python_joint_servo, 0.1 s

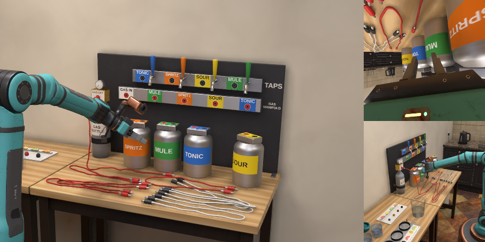R joints 17 2 110 -62 50 86, 681 -353 932, 22 -78 -58, 94 33 -8, 35. Camera -1212 -557 1493, 97 2 -24, 3 -100 3
arm.servo_j([0.304, 0.042, 1.919, -1.077, 0.880, 1.498])
arm.gripper.move(0.035)

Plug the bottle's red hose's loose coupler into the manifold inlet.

arm.servo_j([0.368, 0.091, 1.943, -1.125, 0.853, 1.652])
